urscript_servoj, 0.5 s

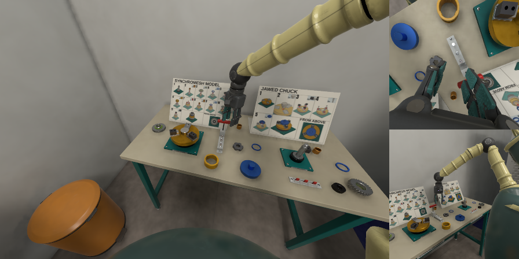R joints 150 17 21 108 -32 -52 87, 699 -165 172, 1 0 -100, 82 58 1, 46. Torso joints 548. Base. Camera 135 2 567, 77 3 -64, 3 -100 0
servoj([2.6170, 0.2982, 0.3723, 1.8862, -0.5588, -0.9055, 1.5169])
rq_move(150)
set_torso([0.548])
set_base([0.000, 0.000, 0.0000])

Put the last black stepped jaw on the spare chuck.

servoj([2.6400, 0.4599, 0.2655, 1.8736, -0.6668, -0.9520, 1.3076])
set_base([0.000, 0.000, 0.0001])
